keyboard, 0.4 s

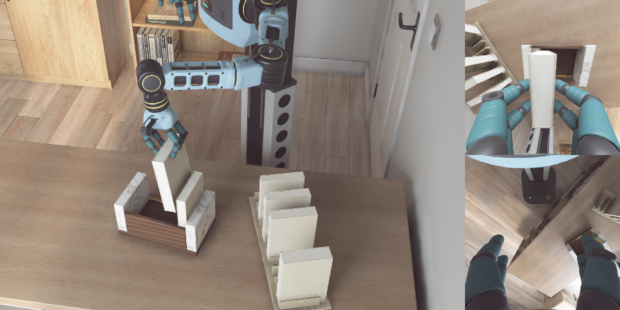R -165 793 1595, 0 100 0, 55 0 -84, 112, tips 19 -66 131, 19 66 131, -19 66 131, -19 -66 131. L -169 984 1176, 13 99 -4, -93 13 34, 28, tips 19 22 130, 19 -22 131, -19 -22 131, -19 22 131. Base. Camera 1299, 0 65 76, 100 0 0

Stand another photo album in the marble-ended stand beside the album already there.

L> d3 f62 s3 x15
